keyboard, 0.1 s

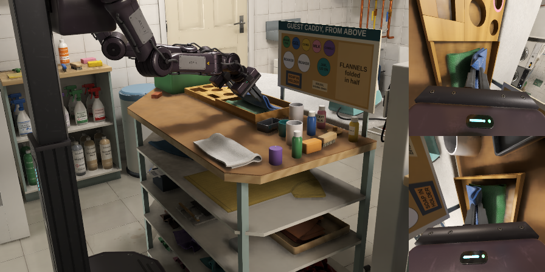R 199 444 1644, 59 75 31, -66 66 -36, 5. L 117 445 1797, 58 75 31, 66 -66 36, 6. Base. Camera 528, -1 34 94, 100 4 0

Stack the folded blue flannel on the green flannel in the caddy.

R> a3 f4 s2 x5 L> a3 f4 s1 k1 j1 x2
